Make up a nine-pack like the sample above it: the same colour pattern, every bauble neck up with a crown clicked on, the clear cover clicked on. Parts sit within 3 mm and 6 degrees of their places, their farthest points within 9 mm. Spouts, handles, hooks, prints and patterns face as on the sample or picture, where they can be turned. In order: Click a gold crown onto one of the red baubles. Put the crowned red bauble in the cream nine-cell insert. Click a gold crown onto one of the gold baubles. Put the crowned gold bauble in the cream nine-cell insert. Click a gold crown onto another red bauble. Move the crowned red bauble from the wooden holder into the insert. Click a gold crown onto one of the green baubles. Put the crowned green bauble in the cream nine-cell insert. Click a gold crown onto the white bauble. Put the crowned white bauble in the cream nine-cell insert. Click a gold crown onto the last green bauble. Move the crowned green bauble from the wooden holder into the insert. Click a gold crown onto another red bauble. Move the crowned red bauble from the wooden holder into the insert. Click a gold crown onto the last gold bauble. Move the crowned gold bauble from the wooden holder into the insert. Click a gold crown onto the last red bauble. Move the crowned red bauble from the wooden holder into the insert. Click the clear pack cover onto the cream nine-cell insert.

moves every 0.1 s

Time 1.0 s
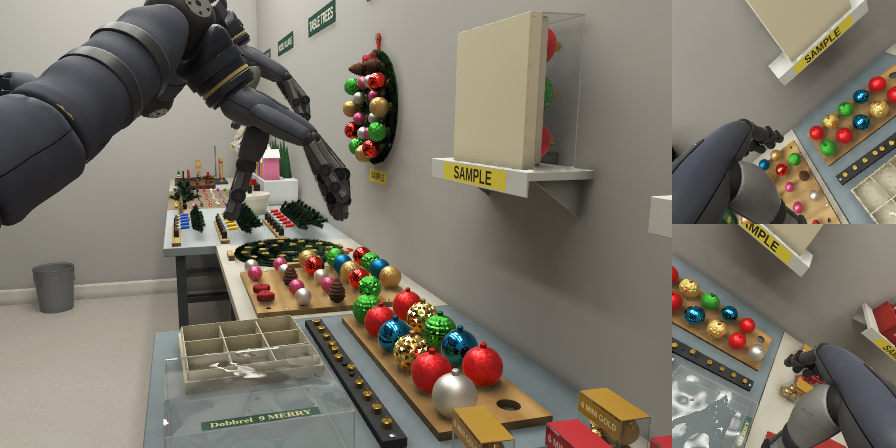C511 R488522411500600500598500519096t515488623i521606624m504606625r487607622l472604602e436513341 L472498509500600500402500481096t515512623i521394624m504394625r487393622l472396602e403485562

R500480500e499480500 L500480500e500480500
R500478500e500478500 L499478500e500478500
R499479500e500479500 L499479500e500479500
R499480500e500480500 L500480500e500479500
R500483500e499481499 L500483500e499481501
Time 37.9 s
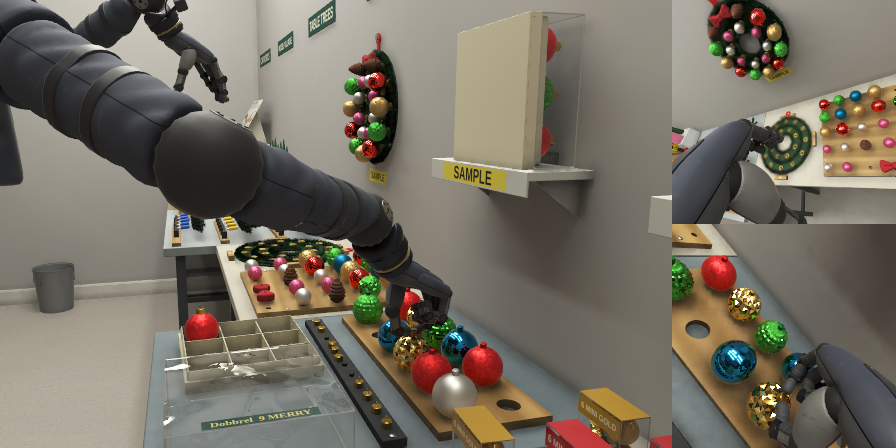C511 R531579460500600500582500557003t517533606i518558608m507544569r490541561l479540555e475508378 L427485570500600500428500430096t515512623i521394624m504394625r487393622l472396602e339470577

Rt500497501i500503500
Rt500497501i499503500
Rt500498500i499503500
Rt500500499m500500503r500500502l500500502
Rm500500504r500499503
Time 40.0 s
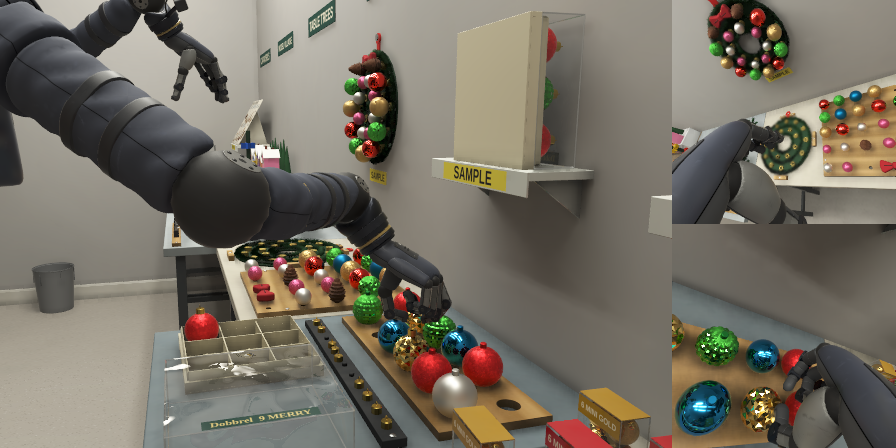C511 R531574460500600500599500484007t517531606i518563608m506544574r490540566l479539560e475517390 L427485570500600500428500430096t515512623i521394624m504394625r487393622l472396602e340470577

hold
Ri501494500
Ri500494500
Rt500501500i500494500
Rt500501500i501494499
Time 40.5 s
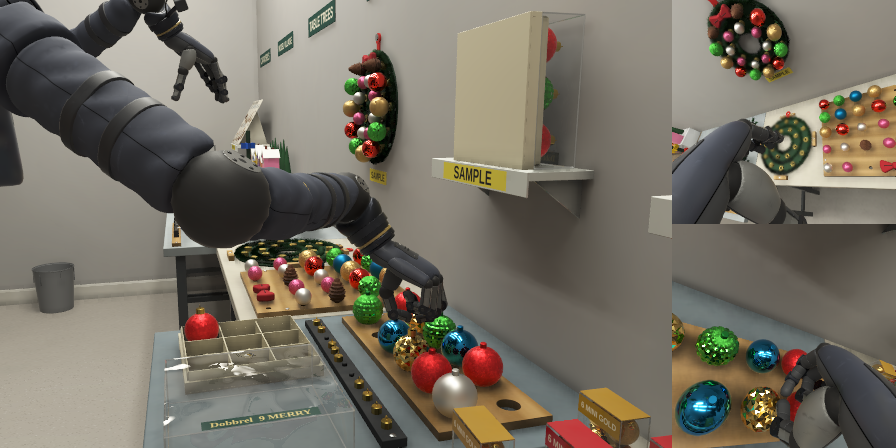C511 R531574460500600500599500484000t517536606i519556609m506544574r490540566l479539560e475517390 L427485570500600500428500430096t515512623i521394624m504394625r487393622l472396602e340470577

Rt500502500
Rt500503500
R500502500t500504500
R500506499t500504500
R500510499t500502500
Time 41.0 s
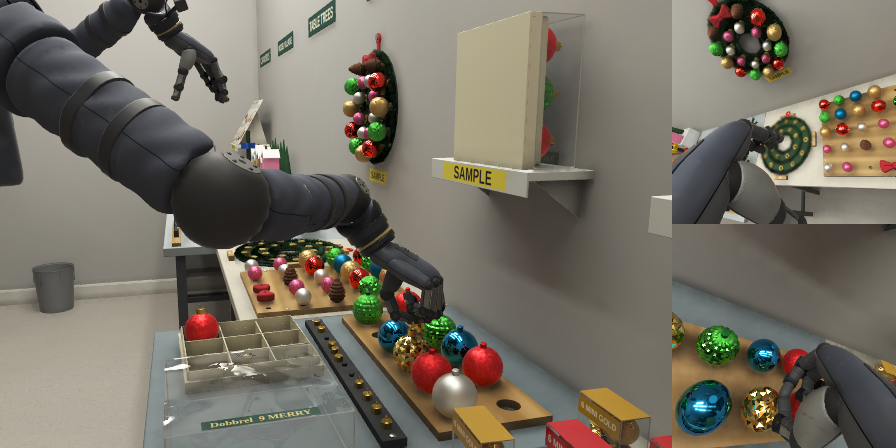C511 R531576460500600500599500484000t517539607i519552608m506544574r490540566l479539560e475517390 L427485570500600500428500430096t515512623i521394624m504394625r487393622l472396602e339470577

R500511500t500502498i500497498m500500499r500500499l500500499
R499515500t501505497i501493496m500500497r500500498l500500498
R500519500t502509495i502490494r500500497l501500497
R499519500t502511495i502489494m500500497r500500497
R499518499m500500497r500500497l501500497
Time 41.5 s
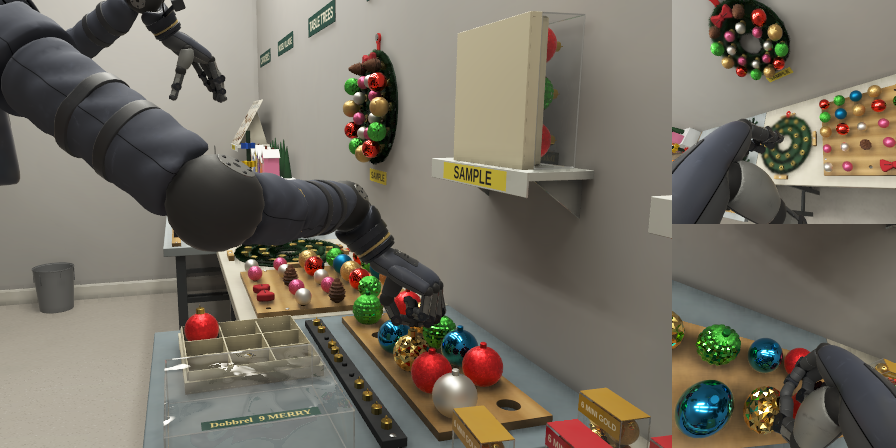C511 R531577460501600501599499484000t517540603i520551605m506544571r490540563l479539557e474518390 L426485570500600500428500430096t515512623i521394624m504394625r487393622l472396602e339470577

Rt502510497i502490496m500500497r500500497
Rm500500497r500500497l500500498
Rm500500497r500500497l500500498
R499513499t502509498i501492497m500500499r500500499
R499506499t501500501i500501500m500500502r500500502l500500501
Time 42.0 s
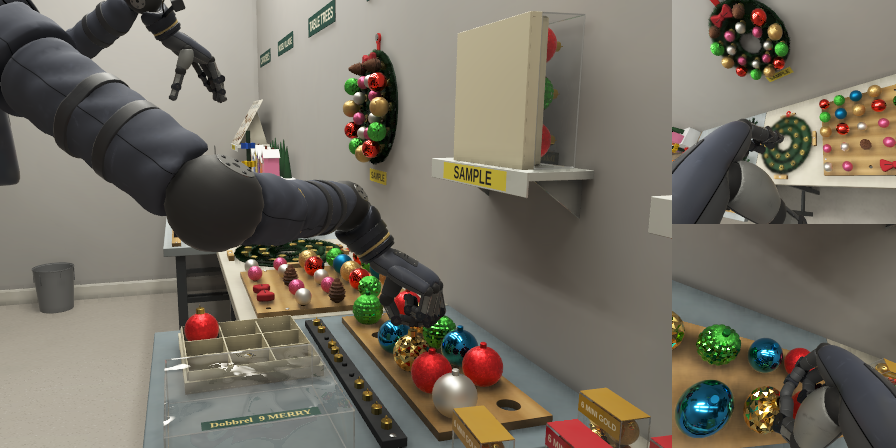C511 R531577460501600501599499484000t517540603i520550605m506544566r490540559l479539554e474518390 L426485570500600500428500430096t515512623i521394624m504394625r487393622l472396602e339470577

R499499499t501491503i498512502m500498504r500500504l500501504
R500495500t500488503i497515503m500500506r500499504
R500492500t500488503i498513502m500500502r500500502l500500503
R499494500t500492502m500500502r500500502l500499502
R499497500t500498501m500500502l500500502
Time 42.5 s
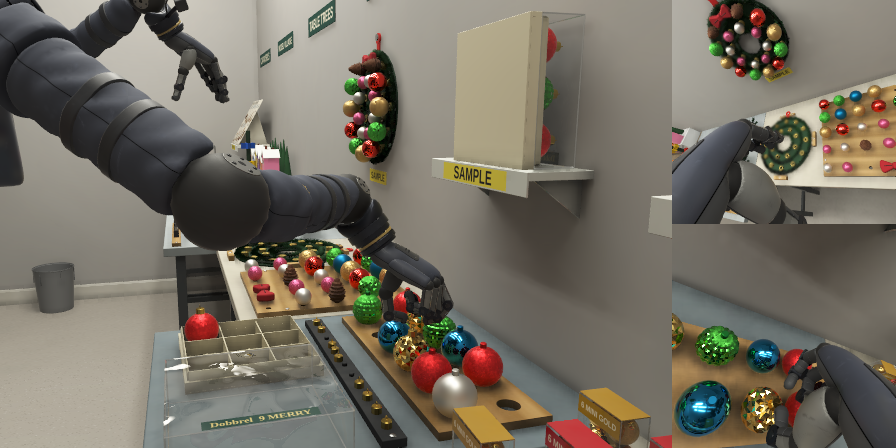C511 R531575460500600500599500484012t517528606i518566608m506543572r491539564l479539558e475517390 L427485570500600500428500430096t515512623i521394624m504394625r487393622l472396602e340470577

R500499500m500500503l500500501
Rr500501501
hold
Rr499501501
R499502500500497500500
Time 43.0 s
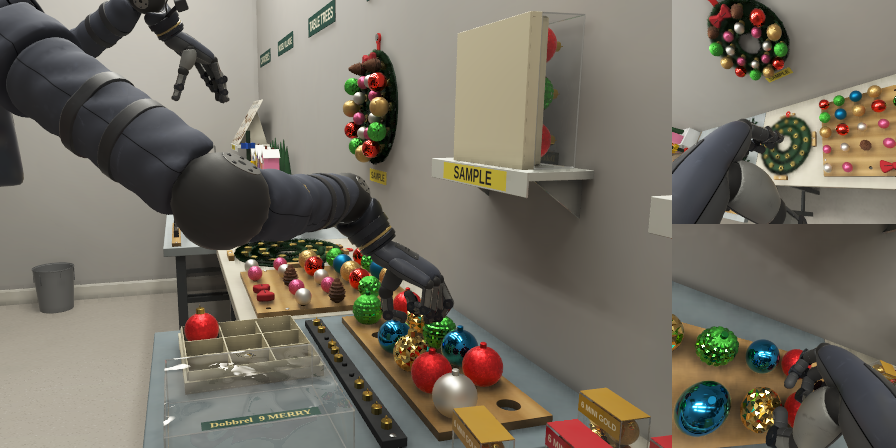C511 R531575460500600500599500484012t517528607i518566607m506543574r490540565l478539559e475517390 L427485570500600500428500430096t515512623i521394624m504394625r487393622l472396602e340470577

R498507500500492500500
R497511500500491500500
R498513499
R500511500
hold
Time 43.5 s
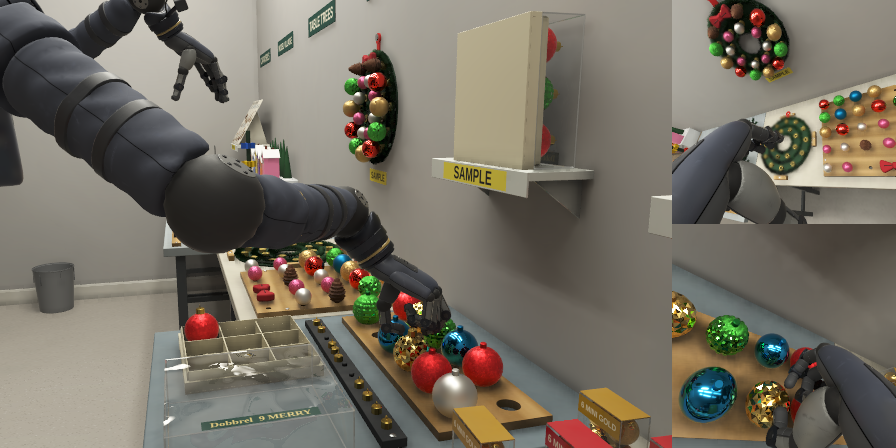C511 R531580460500600500600500493012t517528607i518566607m506543574r490540566l478539559e474518388 L427485570500600500428500430096t515512623i521394624m504394625r487393622l472396602e340470577

hold
hold
hold
Rt500505499i500495500
hold
Rt500504500i500495500
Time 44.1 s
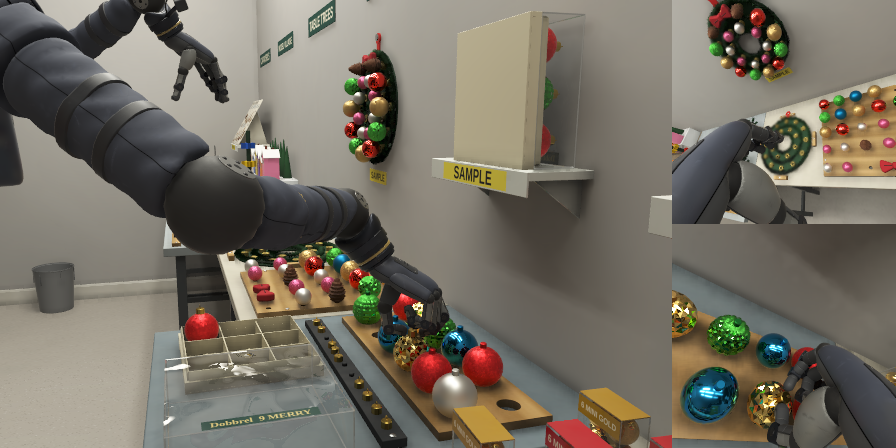C511 R531580460500600500600500493006t517532606i518562608m506543574r490540566l478539559e474518388 L427485570500600500428500430096t515512623i521394624m504394625r487393622l472396602e339470577

Ri500495500
Rt500501500i501495500
Rt500502500i501495500
Rt500499499i500499499
Rt500501499i500499499m500500498r500500498l501500499
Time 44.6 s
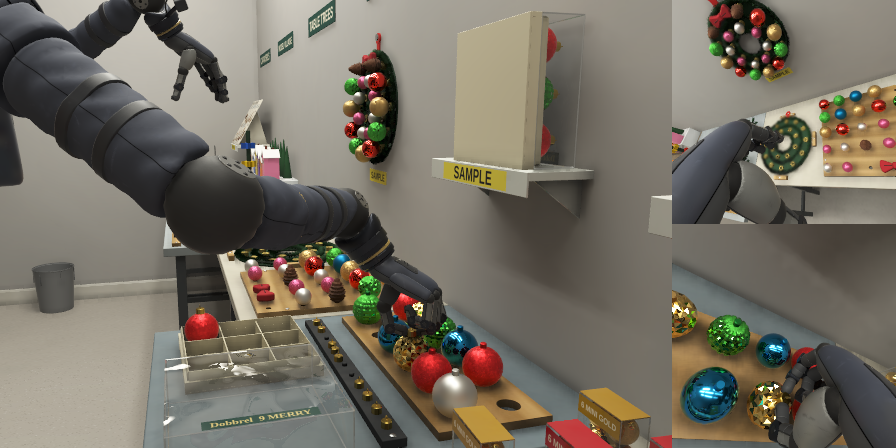C511 R531580460500600500600500493004t517532606i518558608m506543574r490540566l478539559e474518388 L427485570500600500428500430096t515512623i521394624m504394625r487393622l472396602e339470577

R499496500m500500497r500500497l501500498
R500488500t500503499i500498499m500500497l501500497
R492482501m500500497r500501497
R477480503500500499500t501502499i501497499m500500497l500501498e501492491
R462484505r500501498e499495491
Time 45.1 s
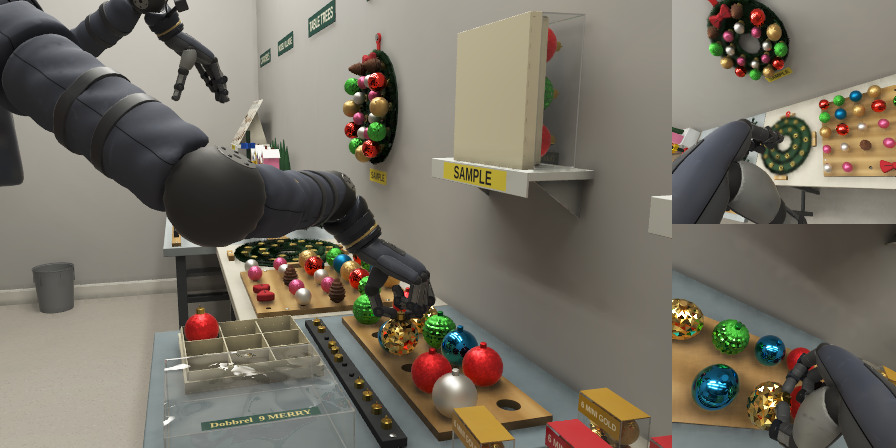C511 R524572461501600500600499494002t518533606i519558608m506543569r490541561l479540556e474516386 L427485570500600500428500430096t515512623i521394624m504394625r487393622l472396602e339470577

R452491507e496501493
R447497508500500500500
R445499508500500499500
R445500508499500499500
R445501508499500499500
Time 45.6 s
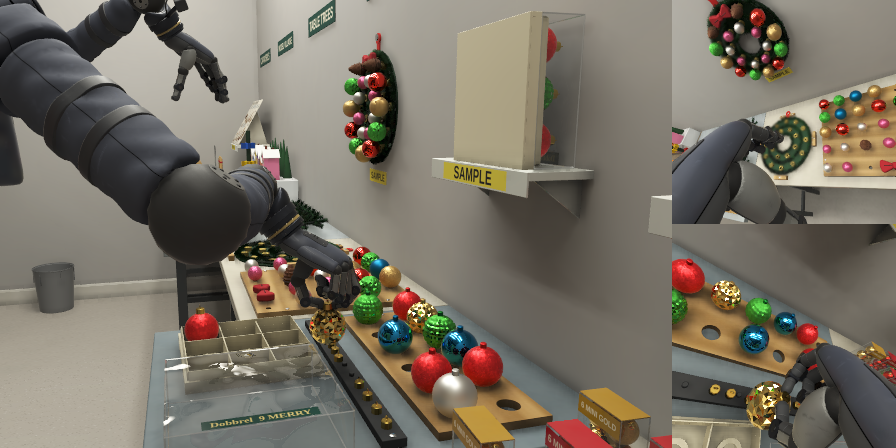C511 R496571464503600500600497493002t518534606i519558608m506543569r490541561l479540555e471520385 L427485570500600500428500430096t515512623i521394624m504394625r487393622l472396602e339470577

R446501508
R445500508500501499500e491520515
R450500508
R457500507
R462501506e497510518
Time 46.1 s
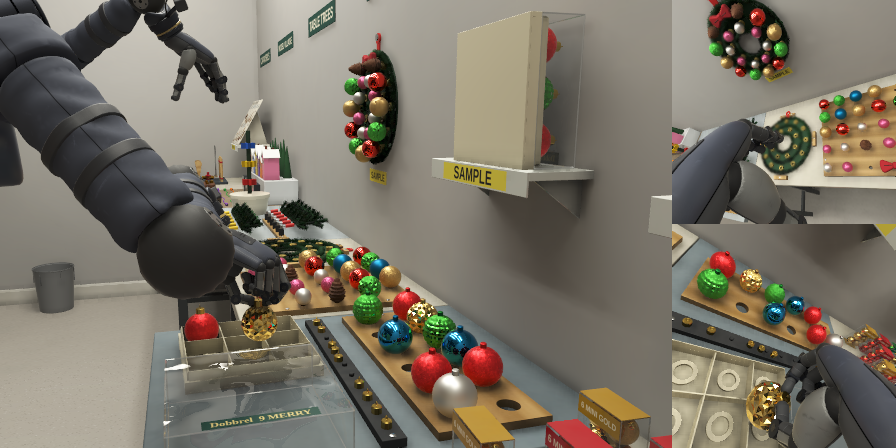C511 R469571468504600500600496493002t518534606i519558608m506543569r490541561l479540555e465530392 L427485570500600500428500430096t515512623i521394624m504394625r487393622l472396602e340470577

R466500508500499500500e520487527
R477500507e540463534
R488500500499500500500e539458531
R492501498e525469524
R490501500e515480523
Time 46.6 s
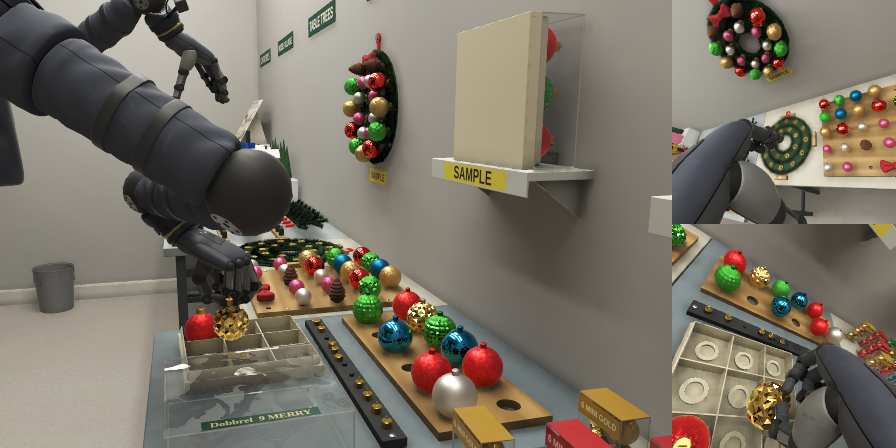C511 R459571469505600500600495493002t518534606i519558608m506543569r490541561l479540555e479517407 L427485570500600500428500430096t515512623i521394624m504394625r487393622l472396602e339470577

R488500501e512482525
R487500501e510483526
R488500502500500500500e507484526
R486500503e505487527
R483501503e503487533
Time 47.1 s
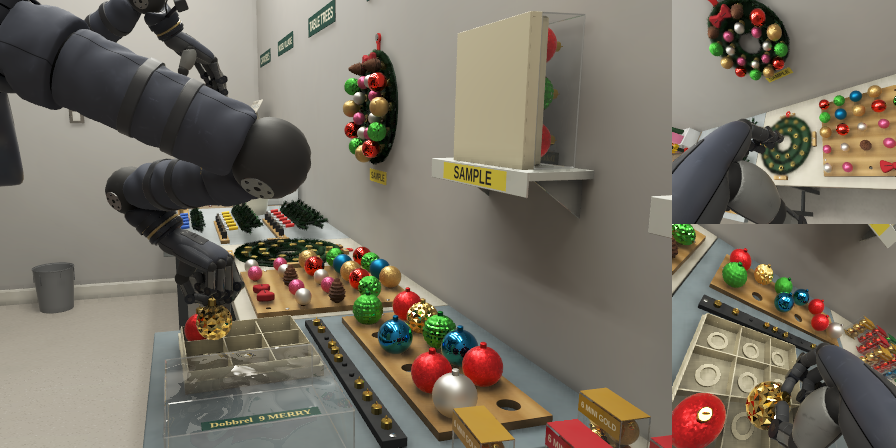C511 R452571470506600500600494493002t518534606i519558608m506543569r490541561l479540555e483509421 L427485570500600500428500430096t515512623i521394624m504394625r487393622l472396602e340470577

R485501502e501489529
R493501501
R498501500
R500501499
hold
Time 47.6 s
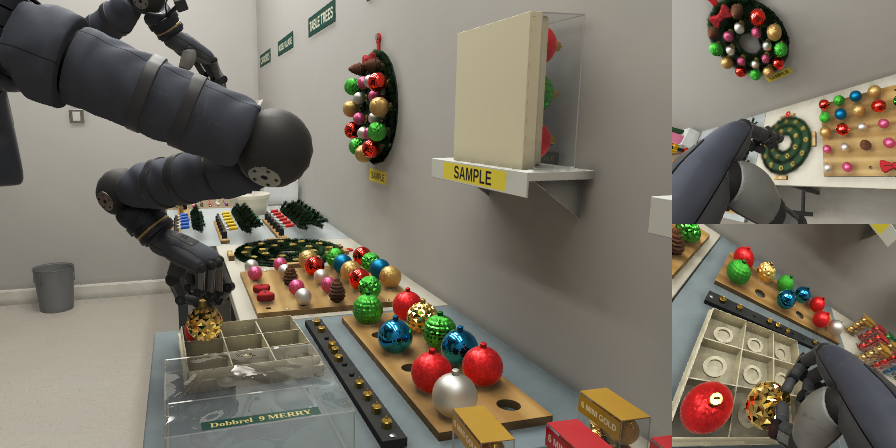C511 R449572470505600500600495493002t518534606i519558608m506543569r490541561l479540555e483506428 L427485570500600500428500430096t515512623i521394624m504394625r487393622l472396602e339470577

hold
hold
R500507500499501501500
R500515500t500501500
R500518500
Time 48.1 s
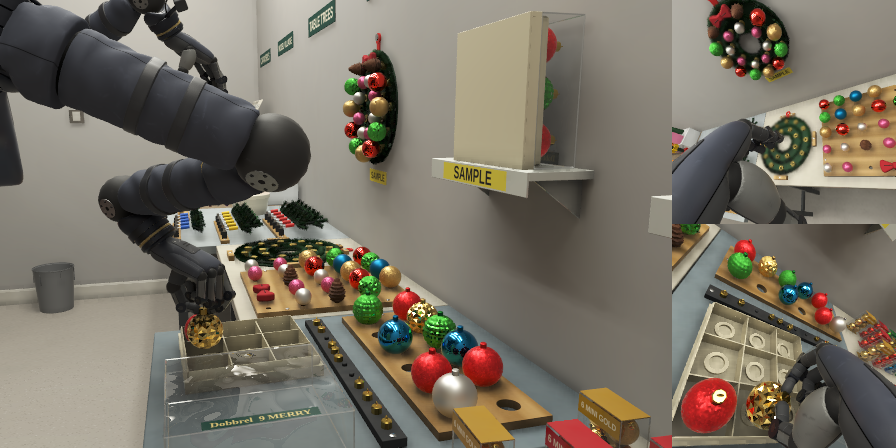C511 R449575470505600499600495492002t518533606i519558608m506543569r490541561l479540555e483508428 L427485570500600500428500430096t515512623i521394624m504394625r487393622l472396602e339470577

R500516500500500501500
R500509500
R500503500
hold
hold
R500500499500500503500
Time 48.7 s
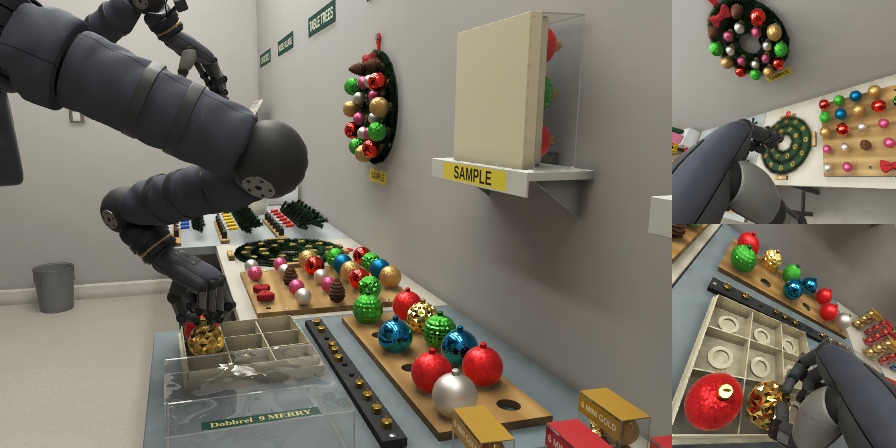C511 R449580471504600499600496492002t518533607i519558608m506543569r490541561l479540555e482510427 L427485570500600500428500430096t515512623i521394624m504394625r487393622l472396602e339470577

R500501499501500505500
R500502499
R500502500e501497501
R500502500
hold
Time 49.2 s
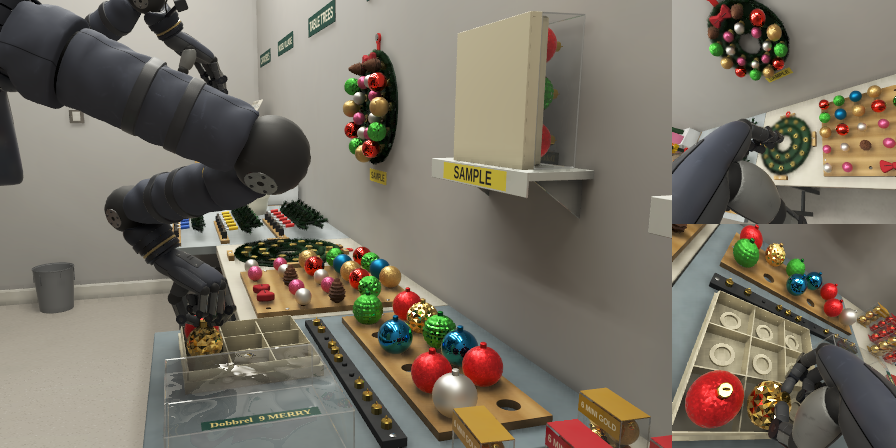C511 R449580470499600499600501492002t518533607i519558608m506543569r490541561l479540555e483508426 L427485570500600500428500430096t515512623i521394624m504394625r487393622l472396602e339470577

hold
hold
Ri500498499
R500500500t500501500i500499500
Rt500499500i500501500
Rt500498500i500502500
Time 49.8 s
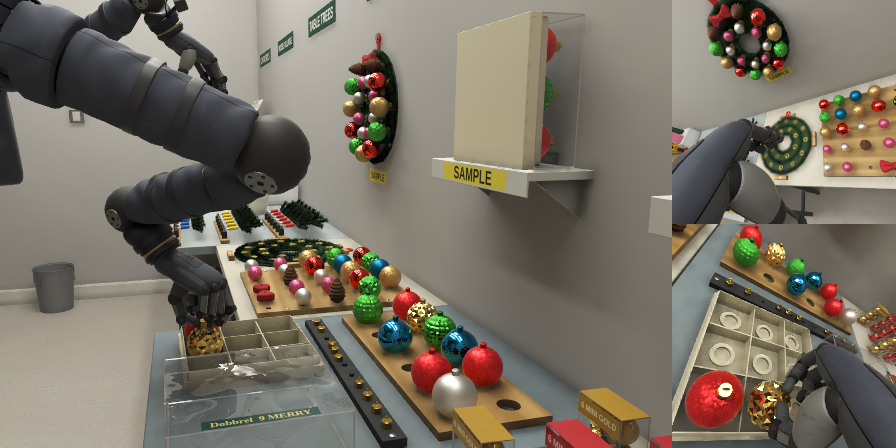C511 R449580470499600499600501492003t518533607i519559608m506543569r490541561l479540555e483508425 L427485570500600500428500430096t515512623i521394624m504394625r487393622l472396602e339470577

Rt500496501i500504500
Rt500495500i500504500
Rt500498500i499505500m500500502r500500502l500500502
Rm500500504l500499503
Rm500500504r500500502
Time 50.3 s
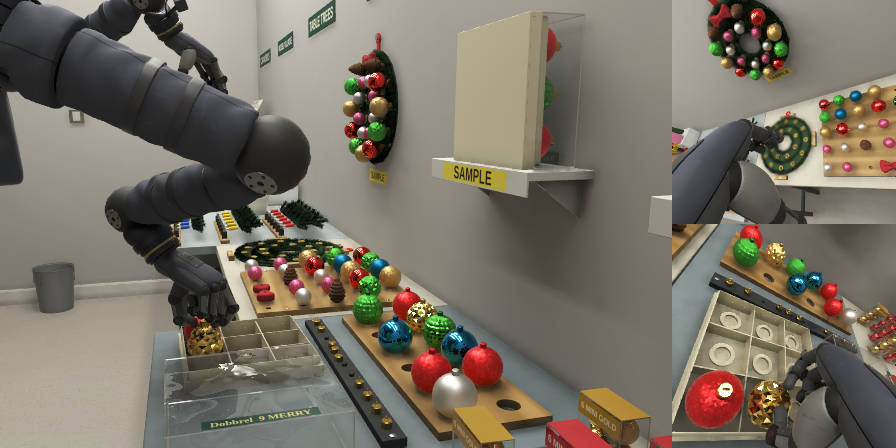C511 R449580470499600499600501492010t518529607i518565608m506543571r490541562l478540557e483508426 L427485570500600500428500430096t515512623i521394624m504394625r487393622l472396602e339470577

Rm500500503r500500502l501499502
Rr500500502
Rr500500502l500500501
Rl500500501
R500498500r500499501
R500490500
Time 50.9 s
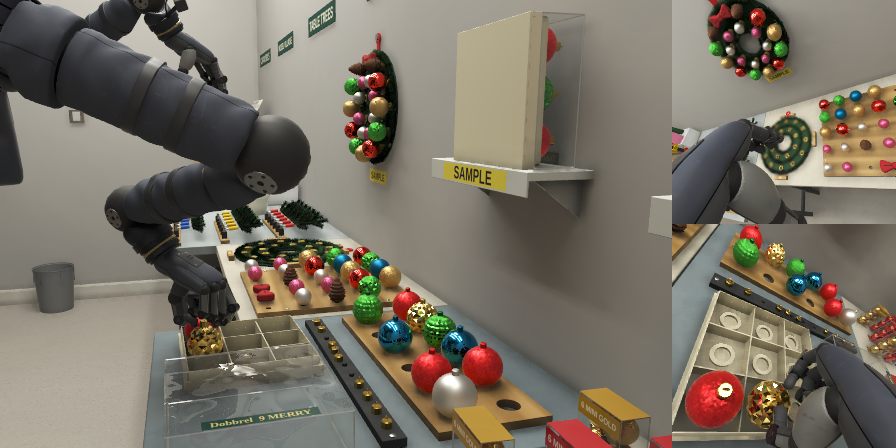C511 R449580470499600499600501492010t518529607i518565608m506543574r490541565l479539560e483508426 L427485570500600500428500430096t515512623i521394624m504394625r487393622l472396602e339470577

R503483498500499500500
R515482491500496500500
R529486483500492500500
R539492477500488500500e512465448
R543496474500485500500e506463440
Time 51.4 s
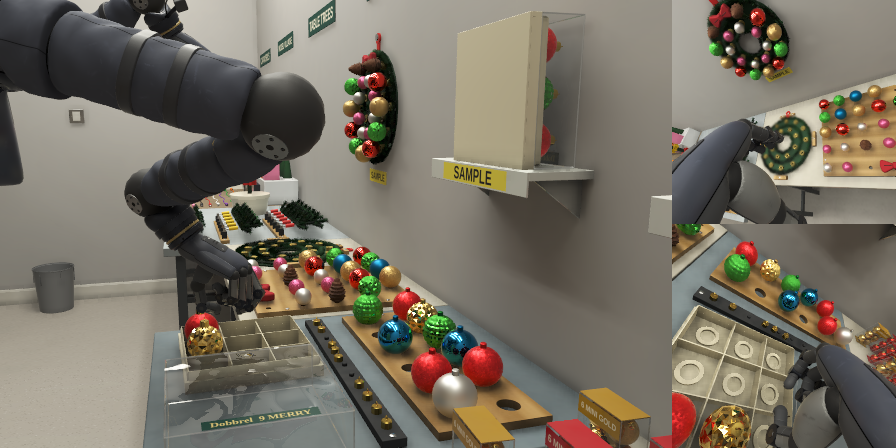C511 R462573463499600499600501506010t518529607i518565608m506543574r490540566l479539560e488497411 L427485570500600500428500430096t515512623i521394624m504394625r487393622l472396602e339470577

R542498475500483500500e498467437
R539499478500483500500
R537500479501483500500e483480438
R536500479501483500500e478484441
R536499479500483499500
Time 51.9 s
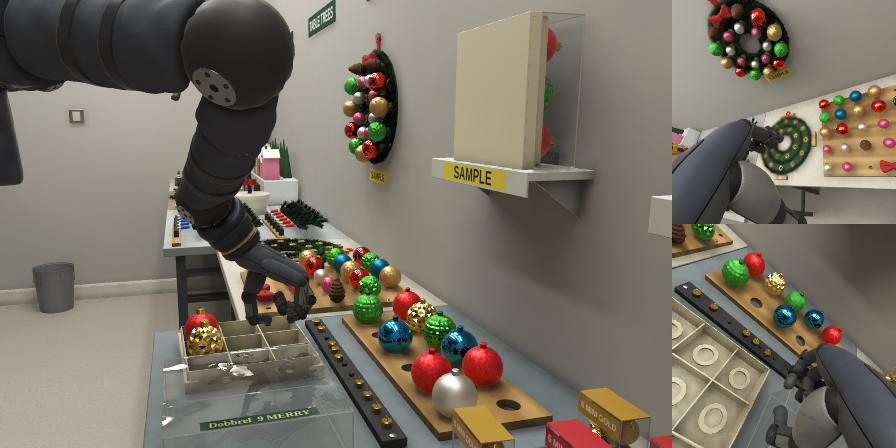C511 R481573453499600499594501534010t518529607i518565608m506543574r490540566l479539560e482484378 L427485570500600500428500430096t515512623i521394624m504394625r487393622l472396602e339470577

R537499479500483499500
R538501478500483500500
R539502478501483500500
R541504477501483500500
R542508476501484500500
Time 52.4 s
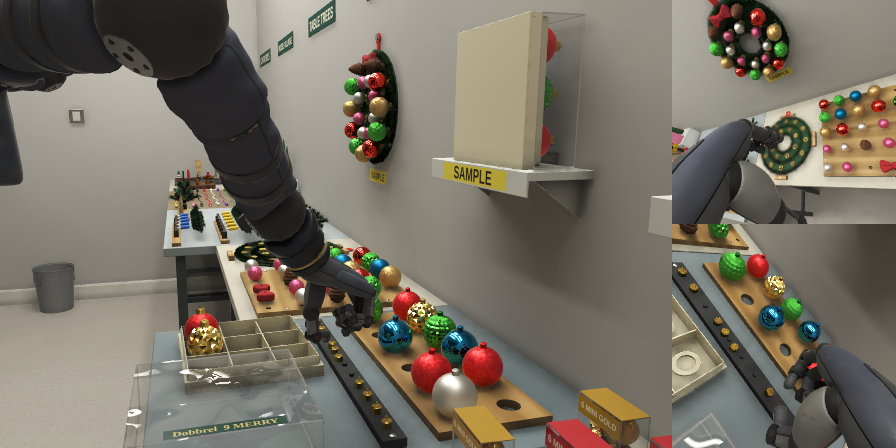C511 R502574441500600499579501562010t518529607i518565608m506543574r490540566l479539560e472478361 L427485570500600500428500430096t515512623i521394624m504394625r487393622l472396602e339470577

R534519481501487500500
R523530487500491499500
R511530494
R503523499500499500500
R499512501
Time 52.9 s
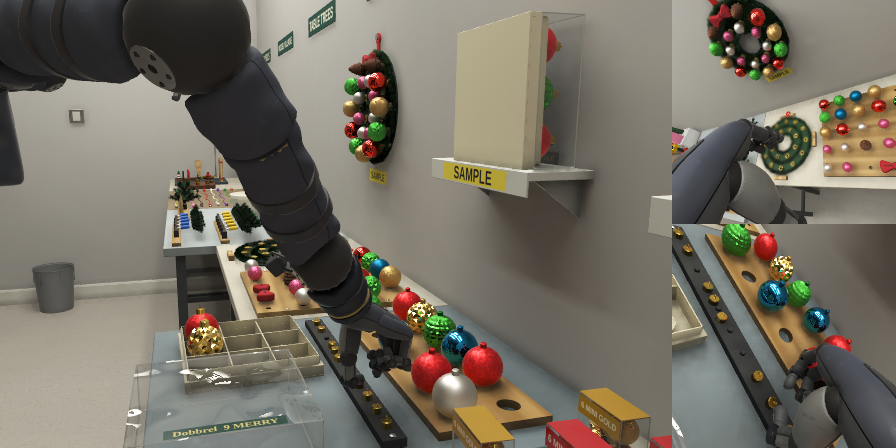C511 R513586435500600500569500572010t518529607i518565608m506543574r490540566l479539560e475481365 L427485570500600500428500430096t515512623i521394624m504394625r487393622l472396602e339470577

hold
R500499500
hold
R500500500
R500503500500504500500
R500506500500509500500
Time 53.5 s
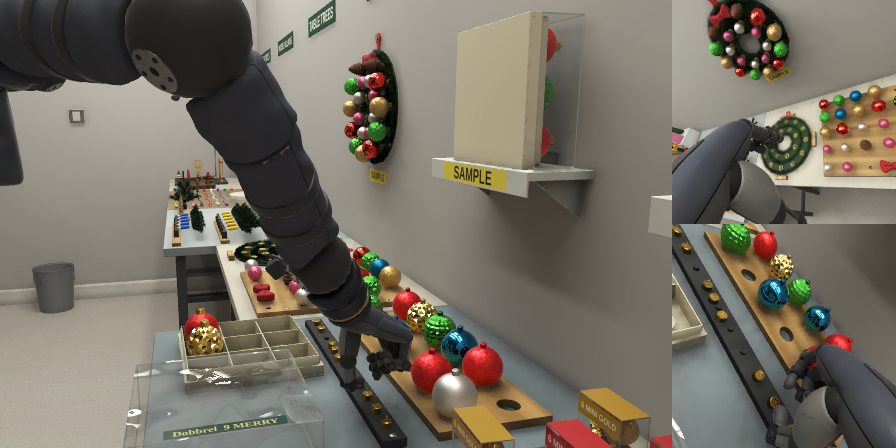C511 R513588435500600500571500570010t518529607i518565608m506543574r490540566l479539560e475482366 L427485570500600500428500430096t515512623i521394624m504394625r487393622l472396602e339470577

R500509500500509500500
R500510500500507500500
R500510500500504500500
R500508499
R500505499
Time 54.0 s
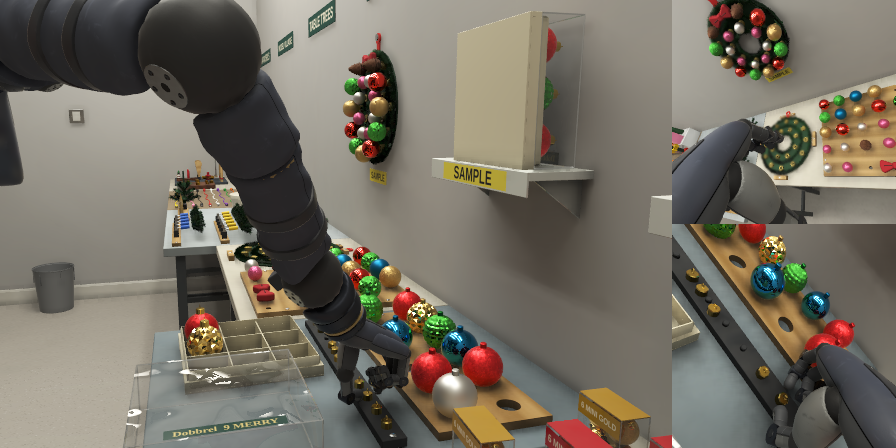C511 R513592435500600500578500562010t518529607i518565608m506543574r490540566l479539560e476485369 L427485570500600500428500430096t515512623i521394624m504394625r487393622l472396602e339470577

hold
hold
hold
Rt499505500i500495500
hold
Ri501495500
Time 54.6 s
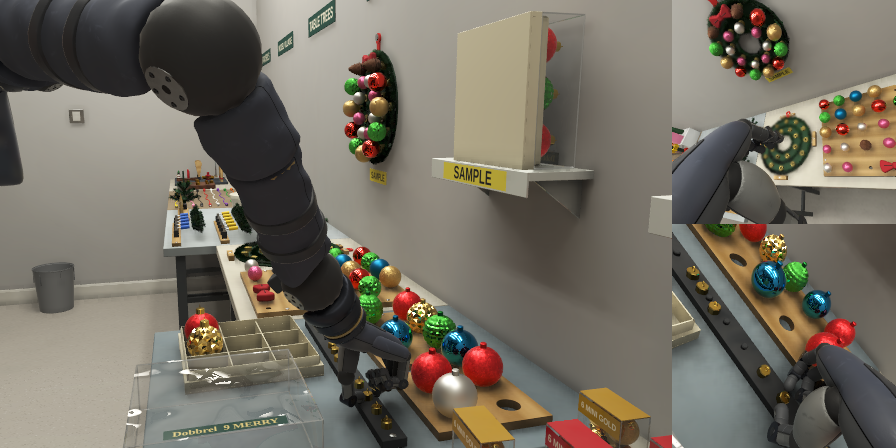C511 R513593435500600500578500562005t517532607i518562608m506543574r490540566l479539560e477485369 L427485570500600500428500430096t515512623i521394624m504394625r487393622l472396602e339470577

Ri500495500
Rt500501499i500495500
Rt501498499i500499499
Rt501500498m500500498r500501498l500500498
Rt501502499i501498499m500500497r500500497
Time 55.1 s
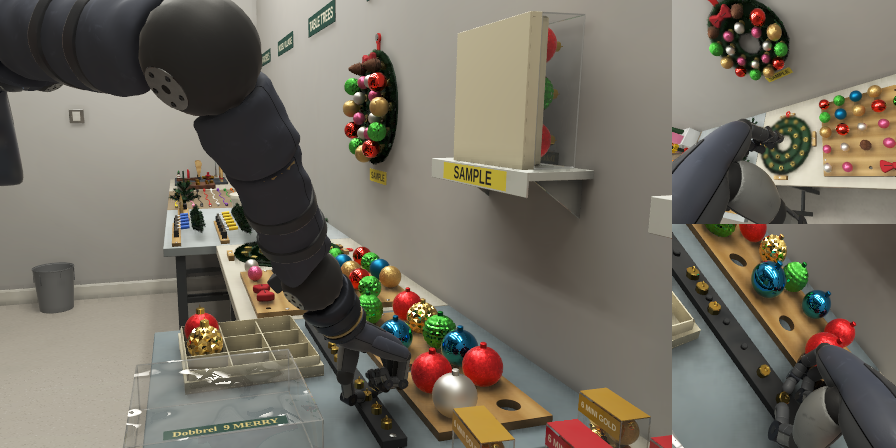C511 R513593435500600500578500562004t518532606i518559607m506543573r490540565l479539559e477485369 L427485570500600500428500430096t515512623i521394624m504394625r487393622l472396602e339470577

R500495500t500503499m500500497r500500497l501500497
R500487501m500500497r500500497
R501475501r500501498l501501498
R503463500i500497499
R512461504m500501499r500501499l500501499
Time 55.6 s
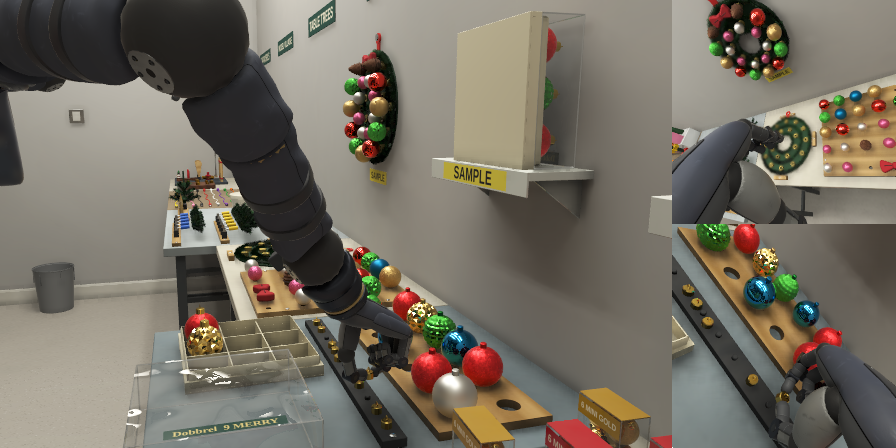C511 R514585435500600500578500562002t518534606i519558608m506543569r490541561l479540556e474481364 L427485570500600500428500430096t515512623i521394624m504394625r487393622l472396602e339470577

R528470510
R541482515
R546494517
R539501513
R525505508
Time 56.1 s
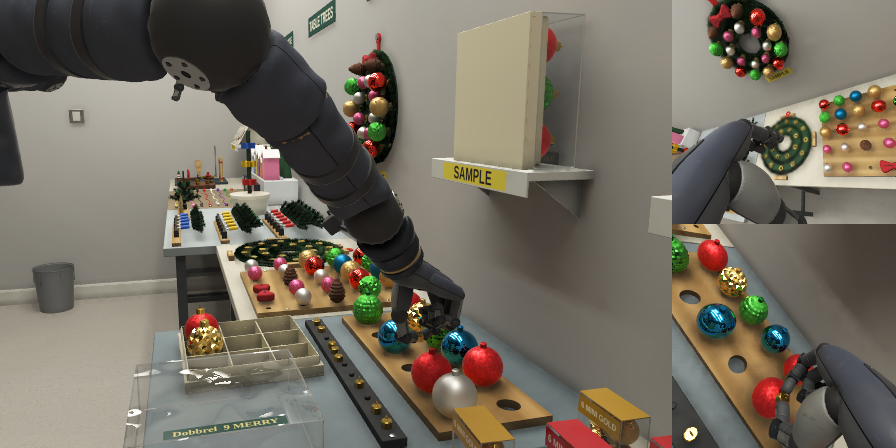C511 R533575442500600500578500562002t518534606i519558608m506544568r490541561l479540555e479480371 L427485570500600500428500430096t515512623i521394624m504394625r487393622l472396602e339470577

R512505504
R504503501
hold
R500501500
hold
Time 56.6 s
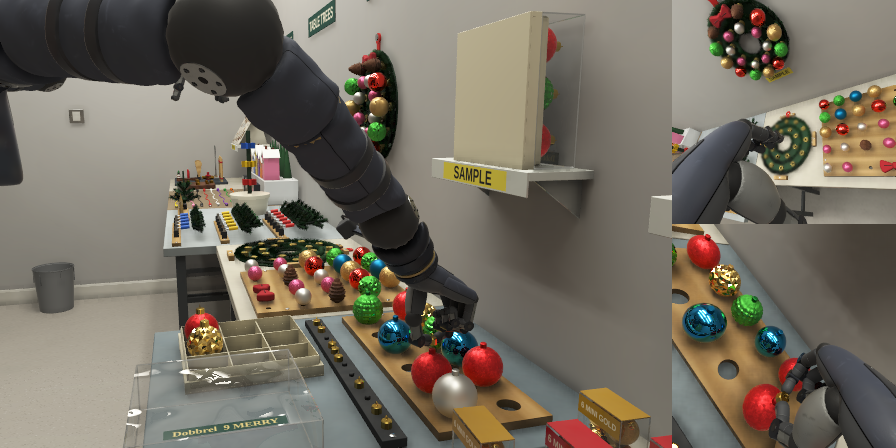C511 R536576443500600500578500562002t518534606i519558608m506544568r490541561l479540555e480481374 L427485570500600500428500430096t515512623i521394624m504394625r487393622l472396602e339470577

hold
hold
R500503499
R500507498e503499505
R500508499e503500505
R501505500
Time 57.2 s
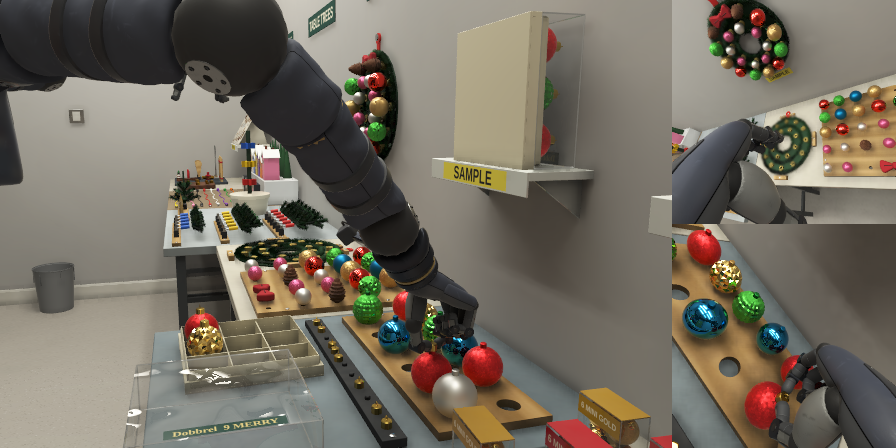C511 R536578443500600500578500562002t518534606i519558608m506544568r490541561l479540555e481481376 L427485570500600500428500430096t515512623i521394624m504394625r487393622l472396602e339470577

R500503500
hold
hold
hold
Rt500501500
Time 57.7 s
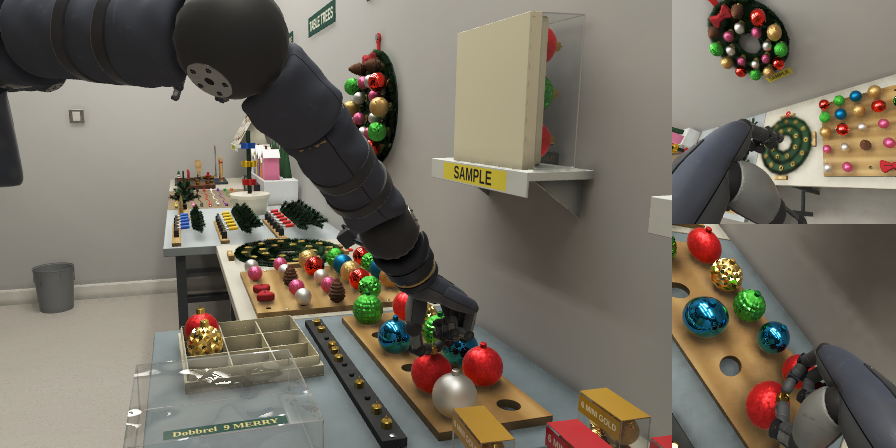C511 R536579443500600500578500562002t518534606i519558608m506544568r490541561l479540555e481482376 L427485570500600500428500430096t515512623i521394624m504394625r487393622l472396602e340470577

Rt500501500i500499500
Rt500499500i500501500
Rt500498500i500502500
Rt500496501i500503500
Rt500497501
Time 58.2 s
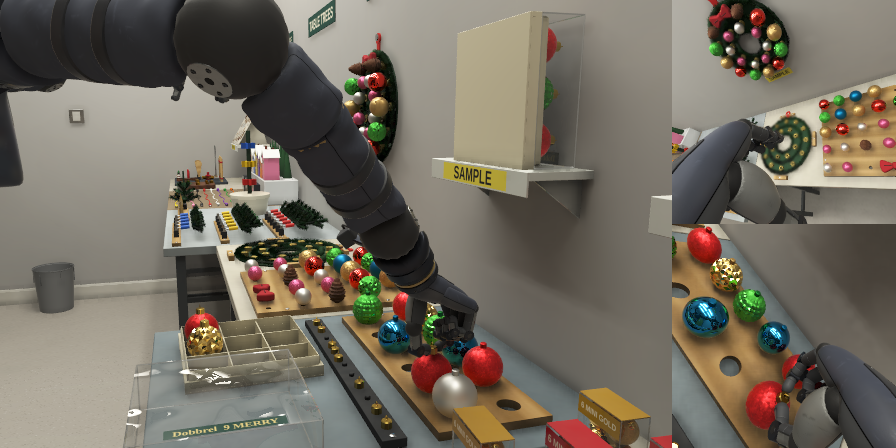C511 R536579443500600500578500562006t518531607i518560608m506544568r490541561l479540555e481482376 L427485570500600500428500430096t515512623i521394624m504394625r487393622l472396602e340470577

Rt500499500i499503500m500500501r500500501l500500501
Rt500501499m500499504r500500502l500499502
R500499500m500499504l500499503
R500495500m500499503r500500502
R500490501i500500499m500500502r500500502l500500502
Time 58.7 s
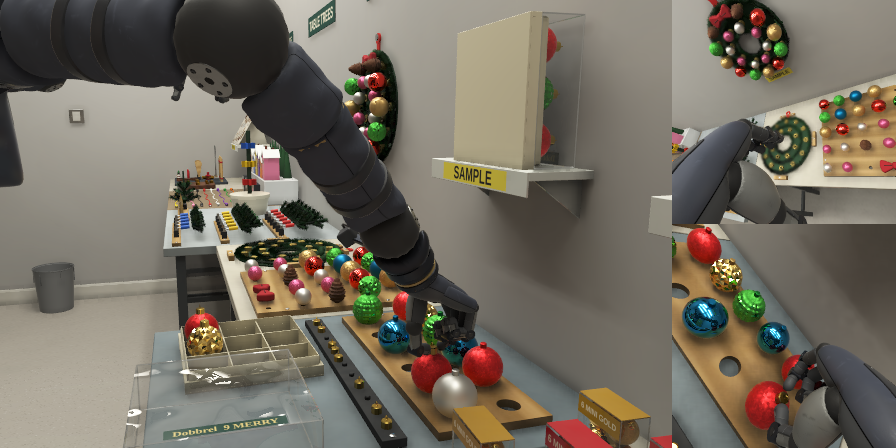C511 R536579443500600500578500562007t518531606i518563608m506543572r490541563l478539558e481481376 L427485570500600500428500430096t515512623i521394624m504394625r487393622l472396602e340470577

R499488503
R499489504500499500500r500500502
R499493503500493500500m500501501
R499498501500487500500r500499501e504493505
R500500500500485500500
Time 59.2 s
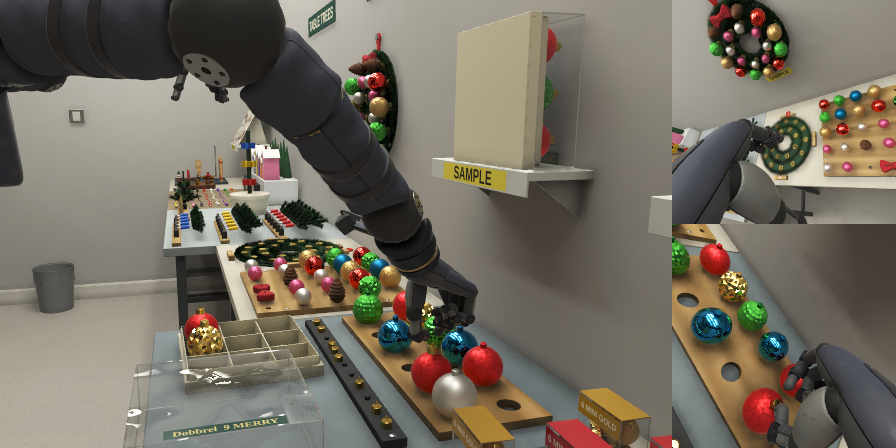C511 R536574444500600500572500570008t518531606i518563608m506544574r490541566l478540559e481479375 L427485570500600500428500430096t515512623i521394624m504394625r487393622l472396602e340470577

R501500500500484500500e500501501
R501500499500483500500
R500500499500482500500
R500499500500482500500e497513498
R499500500500482500500
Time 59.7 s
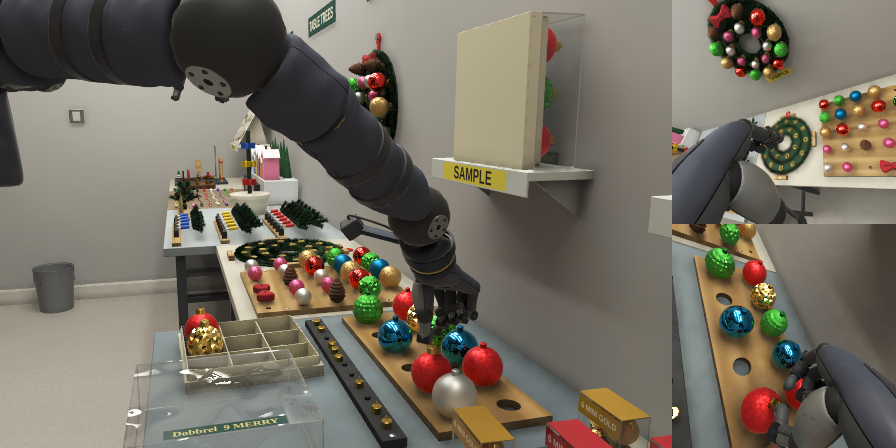C511 R536574444500600500547500588008t518531606i518563608m506544574r490540566l478540559e481482375 L427485570500600500428500430096t515512623i521394624m504394625r487393622l472396602e340470577

R499500500500479500500
R500500501500472500500
R500500501501474500500
R499500501501486500500
hold
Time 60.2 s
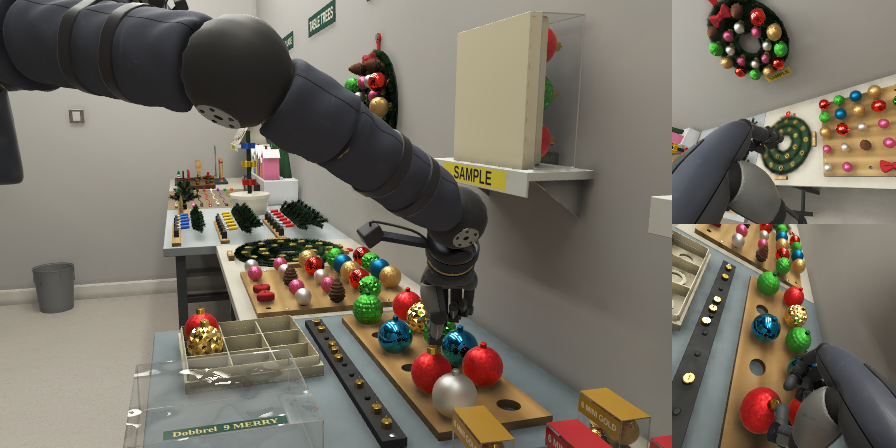C511 R536575444500600500511500599008t518531606i518563608m506544574r490540566l478540559e482488379 L427485570500600500428500430096t515512623i521394624m504394625r487393622l472396602e339470577

hold
R500499500t500503500i501497500
Rt500505500i501495500
hold
Ri500495500
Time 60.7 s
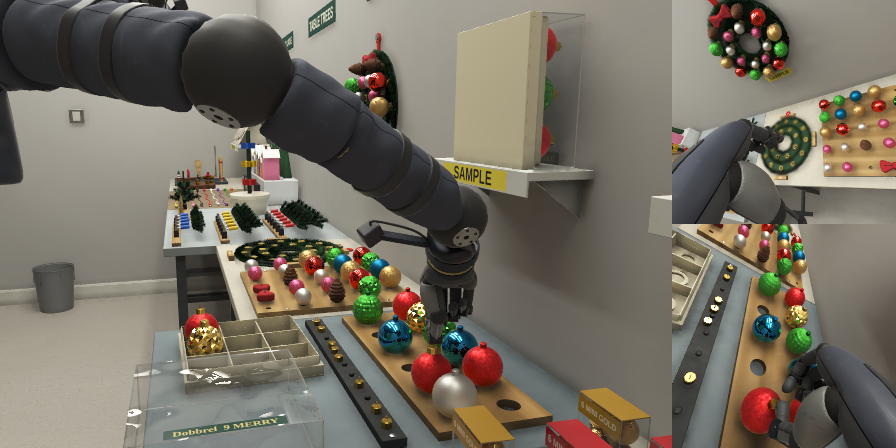C511 R536574444500600500511500599002t518535606i519559608m506544574r490540566l478540559e482488379 L427485570500600500428500430096t515512623i521394624m504394625r487393622l472396602e339470577

Ri500495500
Rt500501500i500495500
Rt500502500i501495500
R500500500500499500500t500503500
Rt500503500
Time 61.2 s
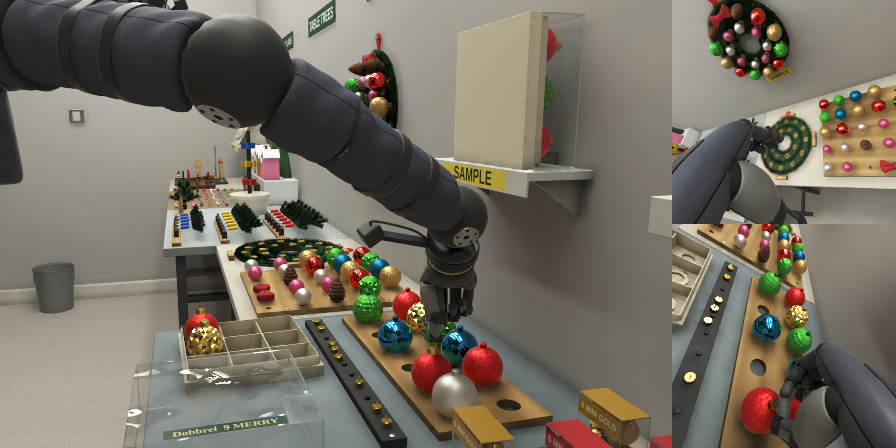C511 R536574444500600500510500599000t518538606i519552608m506544574r490540566l478540559e482488379 L427485570500600500428500430096t515512623i521394624m504394625r487393622l472396602e339470577

Rt500504500i500499500
Rt500504500i500499500
R500503499t500500499
R500508498t500502498i500496498m500500499r500500499
R500511499m500500497r500500497l501500498
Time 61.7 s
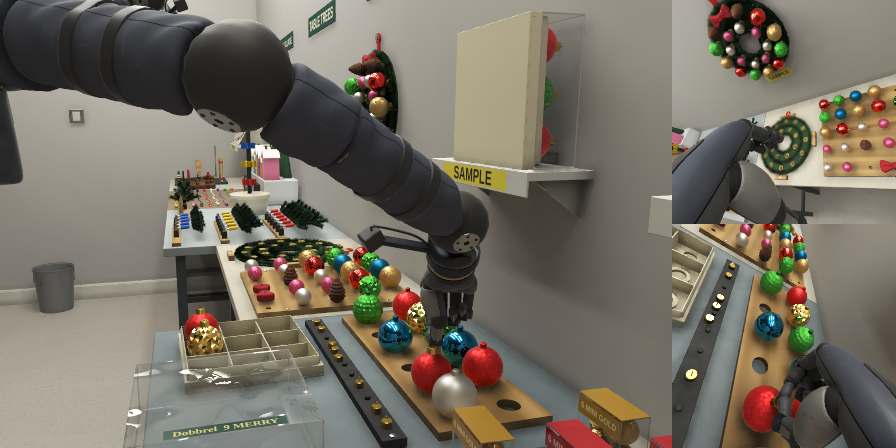C511 R536576444500600500510500599000t518540606i519551607m507544573r490540565l478540559e482489379 L427485570500600500428500430096t515512623i521394624m504394625r487393622l472396602e339470577

R500512499m500500497
R500515499499500500500t501506498i501495498m500500497r500500497l500500497
R500519499t502510496i502491496m500500497r500500497
R500519499t502512495i502490495m500500497l500500498
R500518498t501509497i501492497m500500497r500500497l501501498
